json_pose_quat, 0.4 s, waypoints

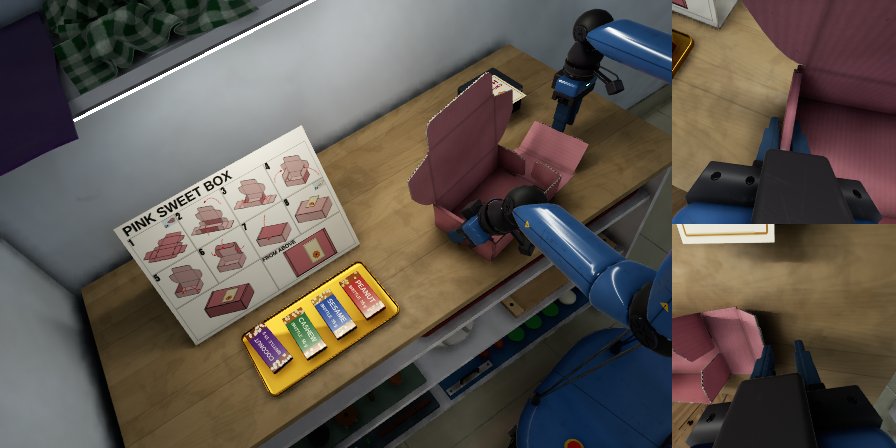R 490 -269 58, 0 18 -98, 2 -98 -18, 30. L 487 115 28, 60 8 -80, 4 -100 -7, 16. Base. Camera 82 612 927, 55 -30 -78, -66 -72 -19
{"right": {"position": [0.490, -0.269, 0.058], "rotation": [0.092, -0.996, -0.008, -0.001], "gripper": 0.030}, "left": {"position": [0.487, 0.115, 0.028], "rotation": [0.040, -0.949, -0.007, -0.314], "gripper": 0.016}, "base": [0.000, 0.000, 0.000]}

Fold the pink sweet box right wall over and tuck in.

{"right": {"position": [0.490, -0.235, 0.057], "rotation": [0.204, -0.979, -0.011, 0.004], "gripper": 0.032}, "left": {"position": [0.488, 0.117, 0.019], "rotation": [0.047, -0.944, -0.009, -0.327], "gripper": 0.014}, "base": [0.000, 0.000, 0.001]}
